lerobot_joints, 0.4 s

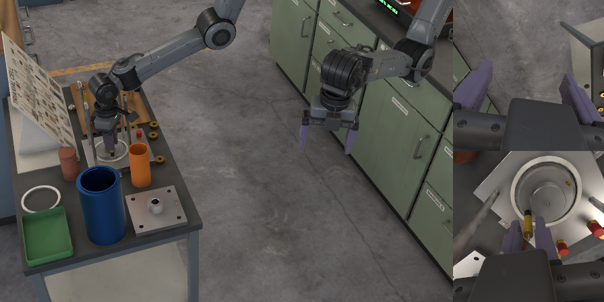R joints 3 16 63 58 -13 -73 41, 225 -662 91, 0 0 -100, -100 5 0, 20. L joints 24 -12 -38 89 13 -115 28, 460 -55 376, 0 0 -100, 0 -100 0, 94. Torso joints 628. Base. Camera 1417 -209 1191, -74 -6 -67, -11 99 4
{"right_j1.pos": 3.2, "right_j2.pos": 15.6, "right_j3.pos": 63.2, "right_j4.pos": 57.9, "right_j5.pos": -13.3, "right_j6.pos": -72.9, "right_j7.pos": 41.1, "right_grip.pos": 21, "left_j1.pos": 23.7, "left_j2.pos": -12.2, "left_j3.pos": -38.0, "left_j4.pos": 88.7, "left_j5.pos": 12.8, "left_j6.pos": -115.3, "left_j7.pos": 27.7, "left_grip.pos": 100, "t1.pos": 628.4, "forward.pos": 0.0, "left.pos": 0.0, "turn_left.pos": 0.0}

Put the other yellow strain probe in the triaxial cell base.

{"right_j1.pos": 3.4, "right_j2.pos": 12.0, "right_j3.pos": 67.2, "right_j4.pos": 72.3, "right_j5.pos": -15.8, "right_j6.pos": -84.6, "right_j7.pos": 40.8, "right_grip.pos": 21, "left_j1.pos": 23.7, "left_j2.pos": -12.3, "left_j3.pos": -38.0, "left_j4.pos": 88.7, "left_j5.pos": 12.8, "left_j6.pos": -115.3, "left_j7.pos": 27.7, "left_grip.pos": 100, "t1.pos": 628.5, "forward.pos": -0.1, "left.pos": 0.0, "turn_left.pos": 0.0}
